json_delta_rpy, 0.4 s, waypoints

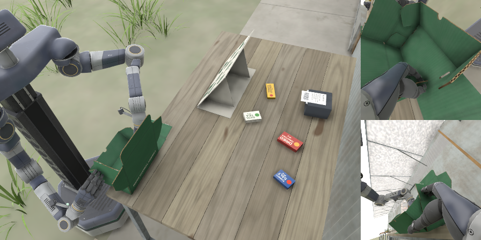R 369 -121 885, -5 99 11, 56 -7 83, 96, tips 15 -11 123, 21 104 125, 5 104 125, -12 105 122, -28 103 103. L 478 121 847, 16 28 -95, -10 96 26, 19, tips 18 -43 123, 19 -55 122, 3 -98 123, -12 -107 122, -28 -105 102. Base. Camera 1052 -436 1922, -35 54 -76, 89 45 -9

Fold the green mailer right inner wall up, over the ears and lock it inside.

{"right": {"position": {"x": 4.7, "y": 10.9, "z": 13.5}, "rotation": {"roll": 0.3, "pitch": -2.0, "yaw": -2.1}, "thumb": {"thumb_x": 0.1, "thumb_y": 0.0, "thumb_z": 0.1}, "index": {"index_x": -0.3, "index_y": 0.4, "index_z": -0.3}, "middle": {"middle_x": -0.8, "middle_y": 1.1, "middle_z": 0.4}, "ring": {"ring_x": 0.1, "ring_y": -0.3, "ring_z": 0.0}, "little": {"little_x": 0.5, "little_y": 0.0, "little_z": -0.1}}, "left": {"position": {"x": 1.1, "y": 5.1, "z": -12.4}, "rotation": {"roll": 2.3, "pitch": 1.4, "yaw": 0.1}, "grip": 0.04, "thumb": {"thumb_x": 0.9, "thumb_y": -19.9, "thumb_z": -9.7}, "index": {"index_x": 0.8, "index_y": 10.5, "index_z": -4.1}, "middle": {"middle_x": 1.5, "middle_y": -9.9, "middle_z": 1.0}, "ring": {"ring_x": 0.0, "ring_y": 0.1, "ring_z": 0.0}, "little": {"little_x": 0.1, "little_y": -0.4, "little_z": -0.3}}, "base": {"forward": 0.1, "left": 0.1, "turn_left": 0.0}}
